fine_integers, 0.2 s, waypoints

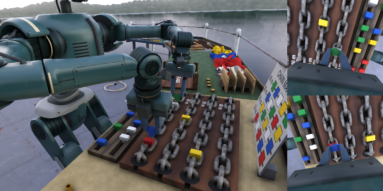R 458 -179 86, -1 21 -98, 100 0 -2, 29. L 459 84 86, -1 -20 -98, -100 1 1, 29. Base. Camera 640 -607 399, -39 82 -41, 91 42 -3
45792,-17864,8551,-21072,-20993,-2065,2863,45923,8402,8600,21018,-21181,2092,2862,0,0,0

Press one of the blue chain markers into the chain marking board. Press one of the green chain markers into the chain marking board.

51422,-18116,7351,-21044,-21117,-2134,1562,51663,8863,7400,21030,-21141,2148,1562,-7,10,2
